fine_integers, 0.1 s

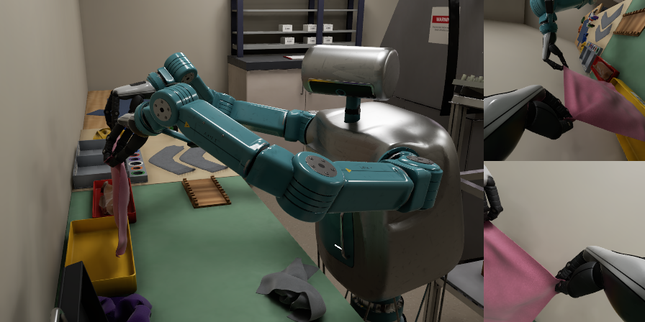R 677 -182 307, 41 10 -90, 91 4 42, 0, tips 14 41 125, 24 50 125, 4 51 126. L 693 46 290, 54 -16 -82, -18 93 -31, 0, tips 16 -44 122, 21 -54 125, 4 -53 125. Base. Camera 701 1020 589, -27 -91 -31, -96 28 0
67708,-18220,30673,19514,20805,5344,0,1404,4129,12480,2437,4957,12547,431,5096,12622,69302,4621,29014,-3555,25479,-3357,0,1558,-4382,12249,2102,-5351,12479,438,-5286,12463,0,0,0

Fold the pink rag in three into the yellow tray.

68347,-18252,30391,19496,20801,5377,53,1726,6349,11549,1922,3560,11910,477,4281,12197,69946,4666,28639,-3581,25456,-3350,7,1758,-5744,11652,2011,-4272,12064,476,-4851,12199,2,19,4
